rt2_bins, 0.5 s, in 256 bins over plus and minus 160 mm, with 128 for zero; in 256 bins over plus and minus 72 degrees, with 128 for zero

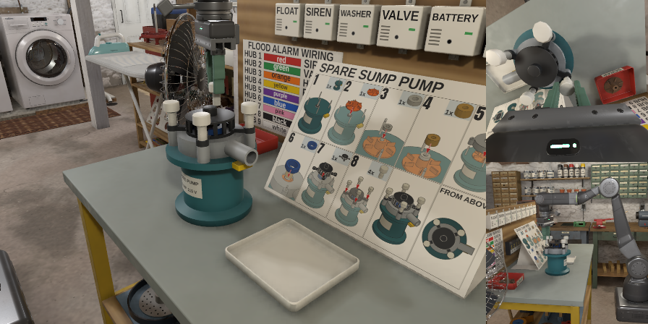R 575 -79 231, -1 0 -100, 31 95 0, 28. Base. Camera 156 -691 396, 57 72 -41, 78 -62 -1

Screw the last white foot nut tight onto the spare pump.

0 128 128 115 128 128 128 255 128 128 128
